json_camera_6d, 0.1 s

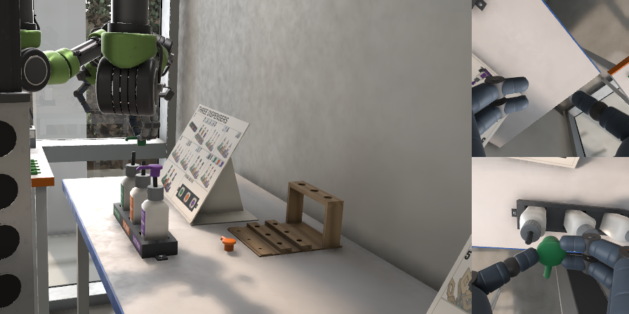R -236 -42 1370, -3 99 16, 56 15 -82, 21, tips 0 -20 128, 12 18 130, -12 18 130. L -416 -130 1624, -5 98 20, -90 -13 41, 45, tips 0 32 130, 12 -31 131, -12 -31 131. Base. Camera 464, 5 -98 -20
{"right": {"position": [-0.236, -0.042, 1.370], "rotation": [0.828, -0.069, 0.557, 0.560, 0.148, -0.815], "gripper": 0.021, "thumb": [0.000, -0.020, 0.128], "index": [0.012, 0.018, 0.130], "middle": [-0.012, 0.018, 0.130]}, "left": {"position": [-0.416, -0.130, 1.624], "rotation": [-0.430, 0.158, -0.889, -0.901, -0.130, 0.413], "gripper": 0.045, "thumb": [0.000, 0.032, 0.130], "index": [0.012, -0.031, 0.131], "middle": [-0.012, -0.031, 0.131]}, "base": [0.000, 0.000, 0.000]}

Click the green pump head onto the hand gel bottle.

{"right": {"position": [-0.267, -0.048, 1.391], "rotation": [0.787, -0.070, 0.613, 0.616, 0.126, -0.777], "gripper": 0.006, "thumb": [0.000, -0.006, 0.121], "index": [0.012, 0.006, 0.124], "middle": [-0.012, 0.006, 0.124]}, "left": {"position": [-0.417, -0.130, 1.624], "rotation": [-0.430, 0.159, -0.889, -0.901, -0.129, 0.414], "gripper": 0.045, "thumb": [0.000, 0.032, 0.129], "index": [0.012, -0.031, 0.130], "middle": [-0.012, -0.031, 0.130]}, "base": [0.000, 0.000, 0.000]}
